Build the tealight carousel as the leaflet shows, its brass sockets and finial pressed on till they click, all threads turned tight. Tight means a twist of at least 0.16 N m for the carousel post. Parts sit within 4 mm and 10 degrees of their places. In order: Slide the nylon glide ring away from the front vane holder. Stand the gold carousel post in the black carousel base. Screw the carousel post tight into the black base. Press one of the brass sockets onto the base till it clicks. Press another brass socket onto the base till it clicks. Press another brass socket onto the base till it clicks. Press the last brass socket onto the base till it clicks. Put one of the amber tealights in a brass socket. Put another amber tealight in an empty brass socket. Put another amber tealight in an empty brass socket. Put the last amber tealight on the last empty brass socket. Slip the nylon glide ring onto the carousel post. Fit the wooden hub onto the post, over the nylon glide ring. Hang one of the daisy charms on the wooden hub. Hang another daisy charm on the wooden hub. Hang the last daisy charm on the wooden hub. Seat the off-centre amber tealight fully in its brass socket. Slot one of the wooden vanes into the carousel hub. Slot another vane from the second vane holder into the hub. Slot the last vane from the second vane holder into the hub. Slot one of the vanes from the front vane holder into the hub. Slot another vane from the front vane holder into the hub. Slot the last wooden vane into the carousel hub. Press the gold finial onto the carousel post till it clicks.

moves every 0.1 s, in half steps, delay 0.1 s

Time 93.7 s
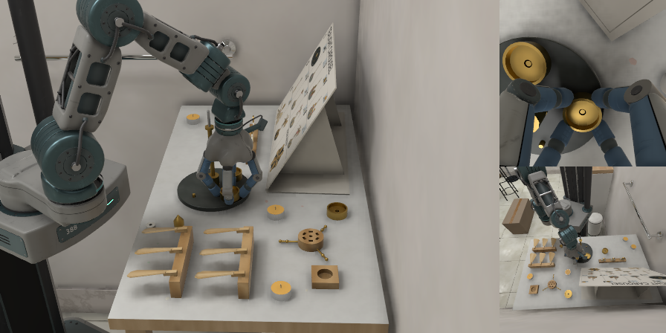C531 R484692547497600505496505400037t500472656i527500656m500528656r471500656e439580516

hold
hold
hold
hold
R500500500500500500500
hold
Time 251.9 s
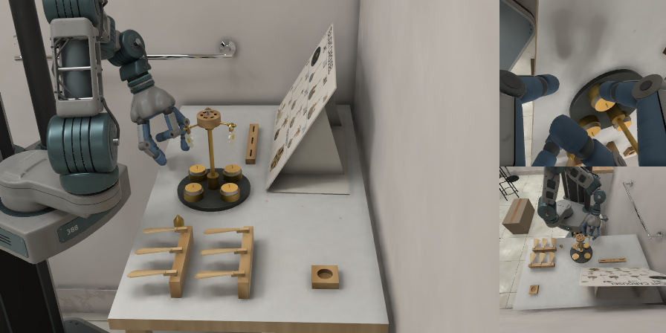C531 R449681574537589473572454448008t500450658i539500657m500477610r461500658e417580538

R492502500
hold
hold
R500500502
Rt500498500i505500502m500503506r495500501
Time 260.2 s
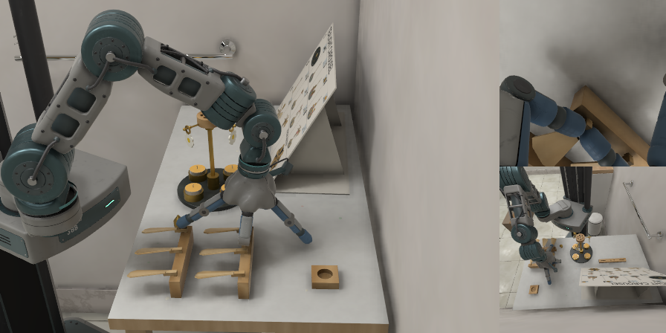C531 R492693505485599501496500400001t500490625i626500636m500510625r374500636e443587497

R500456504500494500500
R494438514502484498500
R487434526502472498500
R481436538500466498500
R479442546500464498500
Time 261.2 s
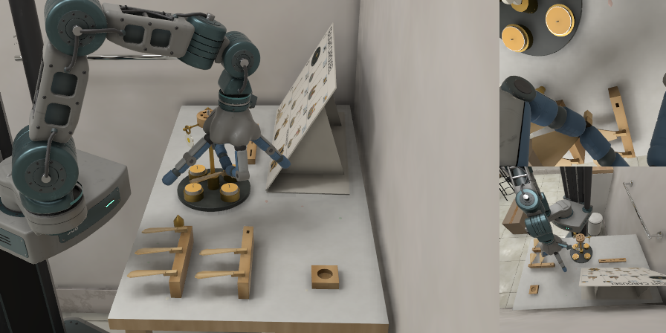C531 R485665521489599496543501410000t500490626i626500636m500510626r374500636e428578502

R481446542500464500500
R481446544500464500500
R481446548500464500500
R481452552500464500500
R479458556500464498500
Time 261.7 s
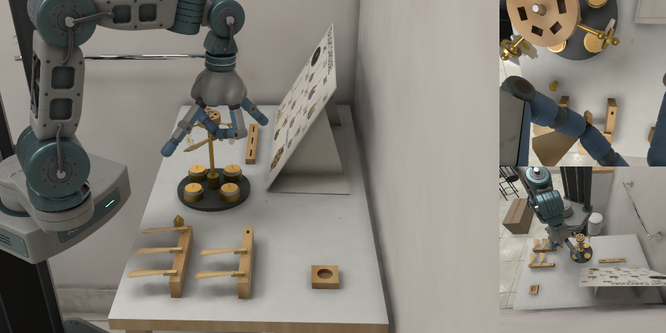C531 R480651533492599493570501429000t500490626i626500636m500510626r374500636e422575504

R475466560502464496500
R473476563504466496500
R475488564504468498500
R479500558500472502500
R485512538496482504500
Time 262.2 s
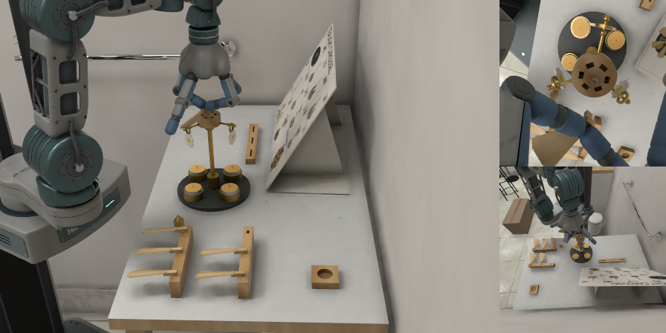C531 R473645549497600493589500454000t500490626i626500636m500510626r374500636e420574507

R494520518492492504500
R498516504494498504500
R500506500
hold
hold
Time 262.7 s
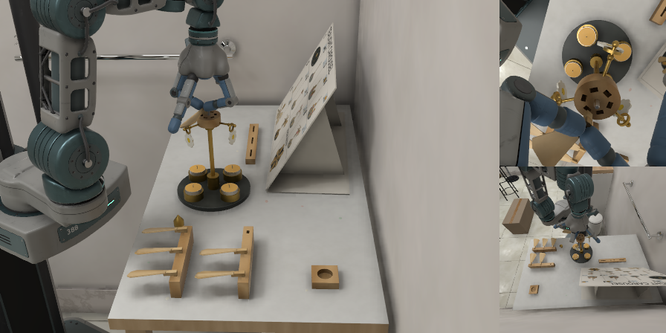C531 R472648552495599489591500460000t500490626i626500636m500510626r374500636e423575512

hold
R500502500
R498506498498500500500
R498508498
R498508500498500500500
R500506500
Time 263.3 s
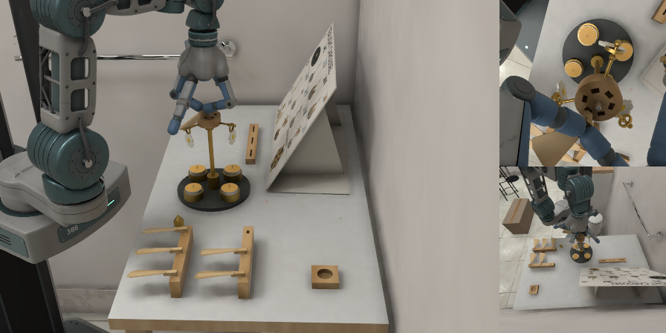C531 R472649552495599488591500459000t500490626i626500636m500510626r374500636e423575512

R500506500
R500508500
R500510500
R500510500
R500510500
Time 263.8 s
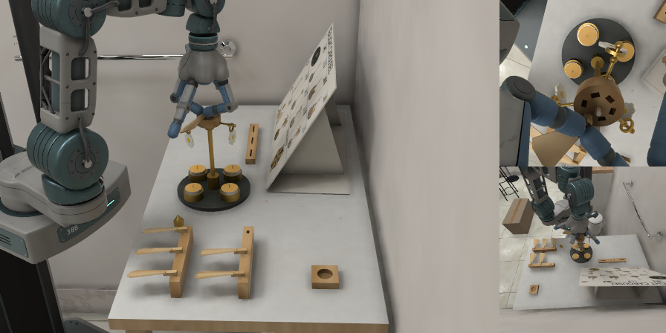C531 R472651552494599487591500459000t500490626i626500636m500510626r374500636e423575512

R500508500
R500506500
hold
hold
hold
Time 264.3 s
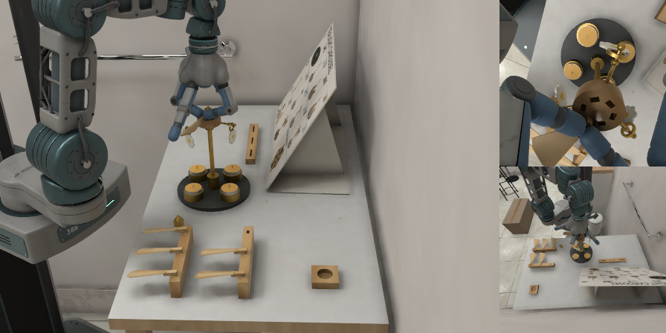C531 R472653552495599488591500459000t500490626i626500636m500510626r374500636e423575512

hold
R498500500500510500500
R496500502500522500500
R494500502500530500500
R494500504500536500500
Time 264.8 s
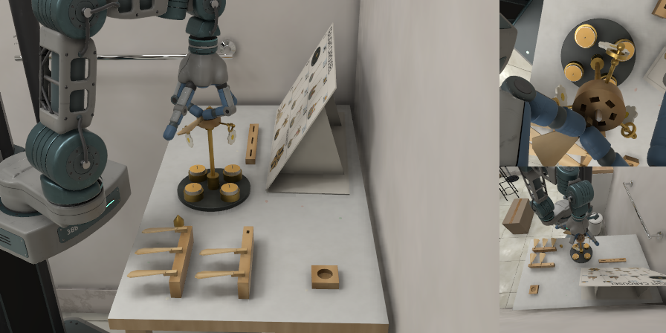C531 R471653552493599488587500450000t500490626i626500636m500510626r374500636e423575512

R494500504500538500500
R496500504500538500500
R496500504500538500500
R496500506500538500500
R496500506502538500500
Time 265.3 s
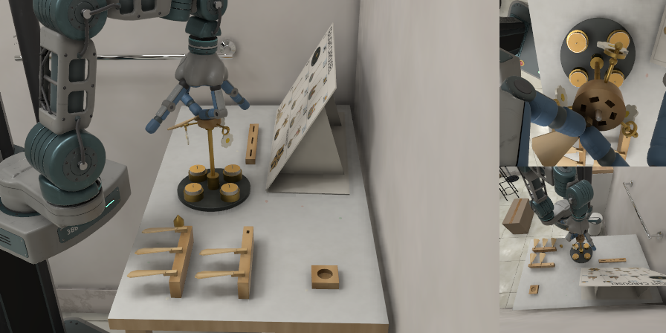C531 R470653553490599491565499424000t500490626i626500636m500510626r374500636e424575511

R496500506502538500500
R496500506500538502500
R496500506500538502500
R498500506500536500500
R498500504502534500500e504506494
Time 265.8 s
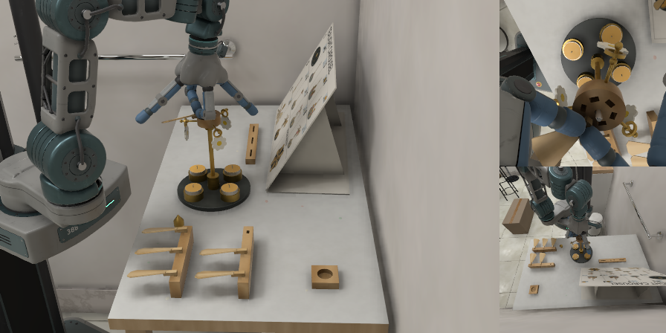C531 R468653555487599495535499406000t500490626i626500636m500510626r374500636e425575511

R498500504502528500500
R498502502500520500500
R500502502500510500500
hold
hold
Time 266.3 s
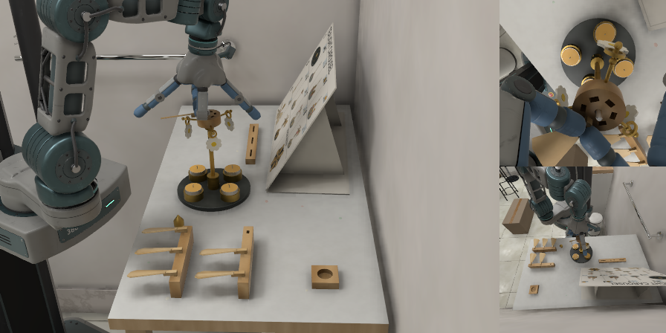C531 R468653556487599497517500401000t500490626i626500636m500510626r374500636e425576510

R500500500
hold
hold
hold
Ri501500499m500487486r501500501
Rt500504497m500493494
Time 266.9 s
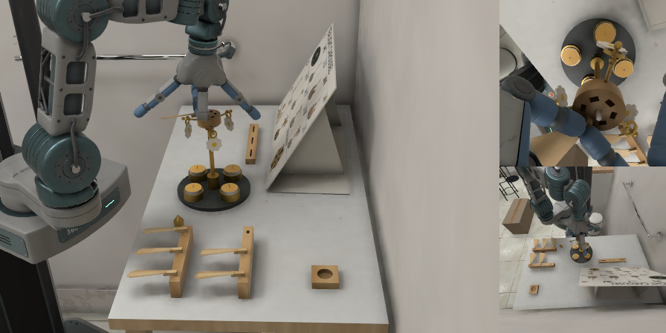C531 R468653556487599498517500401000t500490626i626500636m500510626r374500636e425576510

Rt500499500i499500500m500501500r500500499
Rt500497500i499500501m500503500r500500499
Rt500495500m500505500r499500499
Rt500493501m500507501r501500501
Ri499500501r502500502
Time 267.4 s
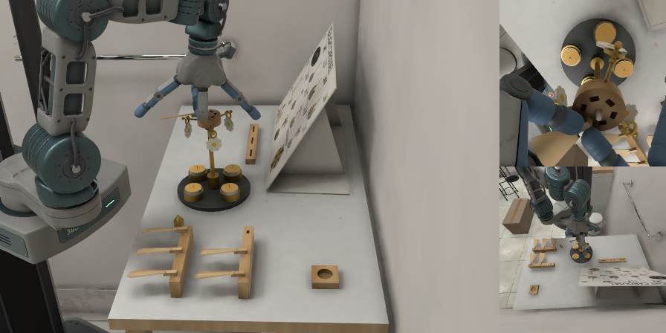C531 R468653556487599498517500401007t500487626i626500636m500513626r374500636e425576510

Rt500497501i498500502r501500502
Rm500502501
R500488500500502494500
R498472500502502486500
R498466494504500484500
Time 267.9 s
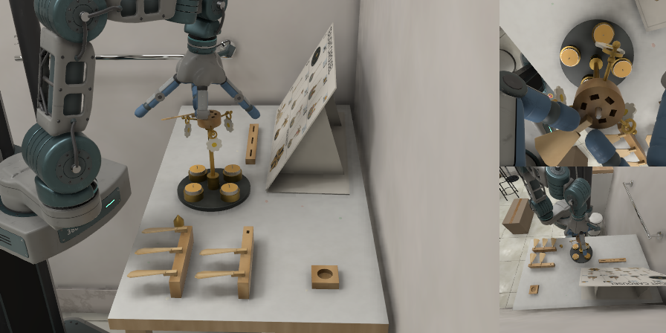C531 R468651556490599498516499401015t500483627i624500638m500517627r375500638e424576510

R500474484502498486500
R509486462500500492500
R515496434500502498500
R524508412500506504500
R530520405498508512500
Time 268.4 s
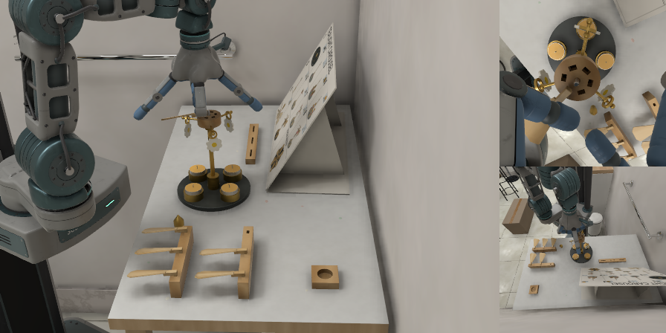C531 R471647546497600500515500401015t500483627i624500638m500517627r375500638e416574503

R532532407498508516500
R534540409498508516500
R534548411498508510500
R534556417498510504500
R531562423498510502500
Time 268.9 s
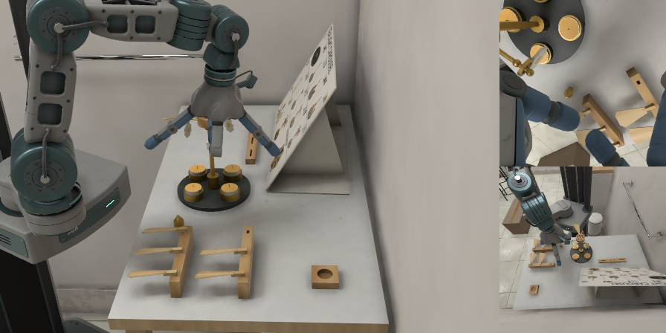C531 R479657522485599499508500400015t500483627i624500638m500517627r375500638e421576500

R531566425498508500500
R533568429500508500500
R531570431500510500500
R529570429498510498500
R527566425498508498500
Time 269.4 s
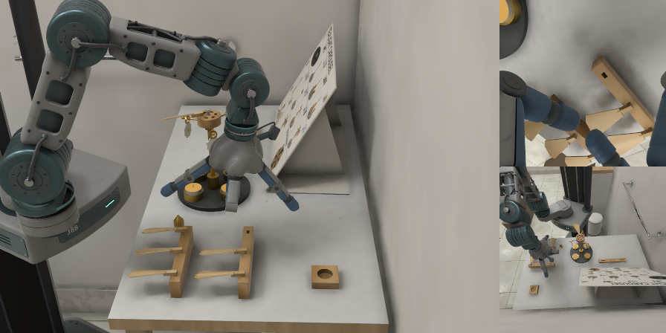C531 R487675503483599501500501400015t500483627i624500638m500517627r375500638e431580496

R523554430498506498500e532530475
R517540440498506498500e524526476
R509524462e512516484
hold
R502500498
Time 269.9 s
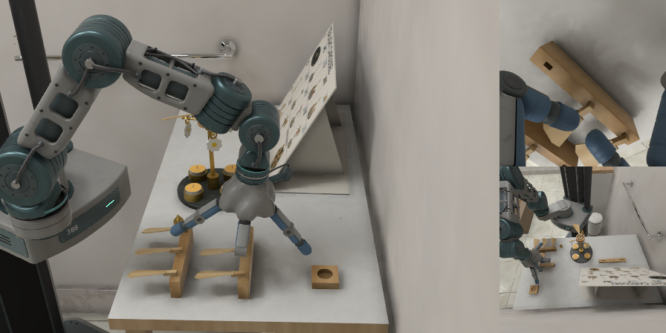C531 R491686488484599501495500400015t500483627i624500638m500517627r375500638e439587490

R500500500500500500500
R500500500
hold
hold
R500502502
R500514500
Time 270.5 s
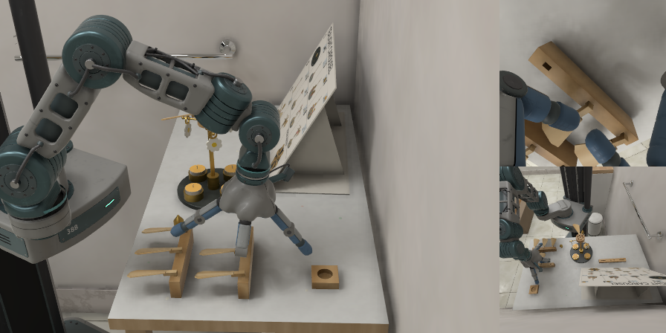C531 R492686488484599501495500400015t500483627i624500638m500517627r375500638e439587490

R500528500500500498500
R500528500
R500520500
R500516500
R500516500
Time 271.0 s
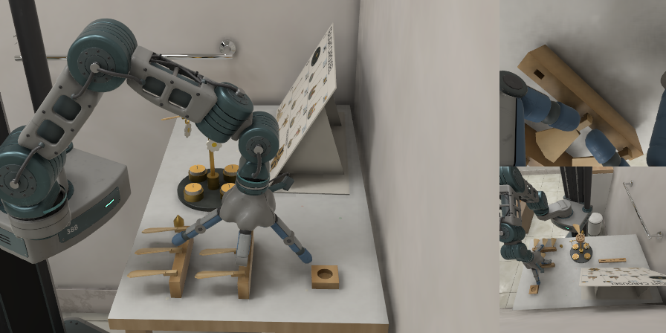C531 R492691488485599501495500400015t500483627i624500638m500517627r375500638e440588489

R500510500
hold
hold
Rt500504501m500496501
hold
Rt500504501m500496501
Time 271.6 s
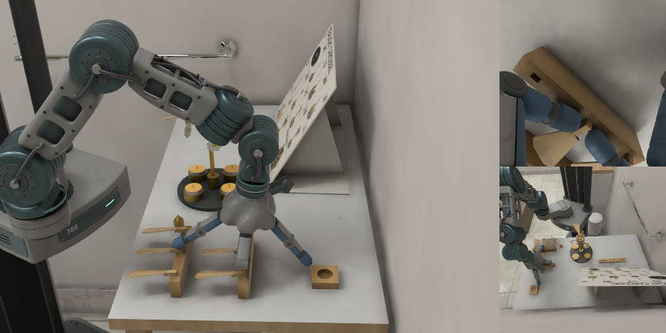C531 R492693488485599501495500400011t500485627i624500638m500515627r375500638e441589489

Rt500504501m500496501
Rt500504501m500496501
Rt500501499m500498498r501500501
Rt500504495i496500503m500492492r503500503
Rt500508490i493500506m500486484r507500506
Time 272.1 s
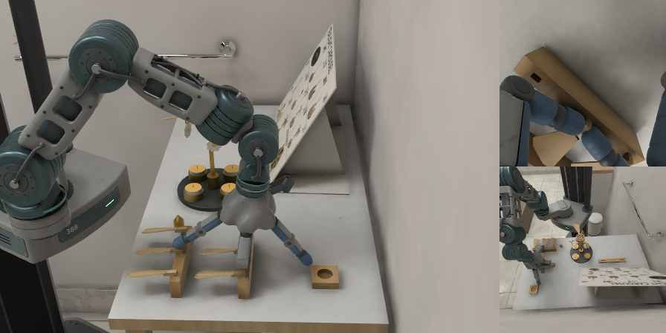C531 R492693488485599501495500400003t500489627i624500638m500512627r376500638e441589489

Rt500509490m500485484r507500506
Rt500509492i493500505m500486487r507500506
Ri493500505
Ri493500505r507500505
Ri493500505m500486486r507500505
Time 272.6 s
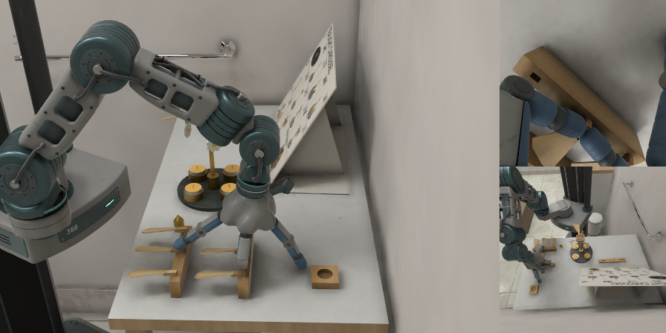C531 R492693488484599501495500400001t500490625i614500646m500510625r379500641e441589489

Rt500509494i509500493r496500496
Ri513500490r496500497
Ri512500490r499500500
Ri508500492r499500500
Rr499500499
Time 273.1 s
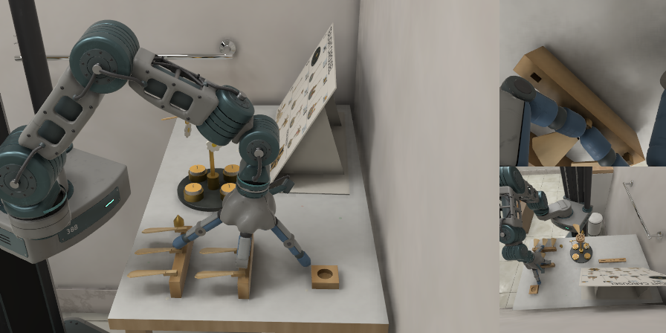C531 R492692488485599501495500400000t500491625i622500639m500510626r377500639e441589489

Ri503500497
Rr498500498
hold
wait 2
R500482500500498500500
R498456502500494500500
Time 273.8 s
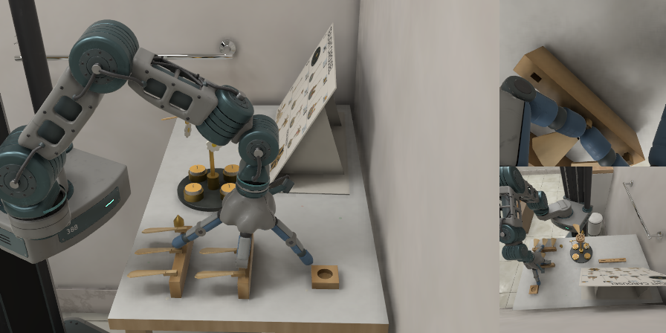C531 R492692488485599501495500400000t500491625i626500636m500510626r375500637e441589489

R492436514500482498500
R483432526502472498500
R477438542502466498500
R475446552502464498500
R475452560502464498500
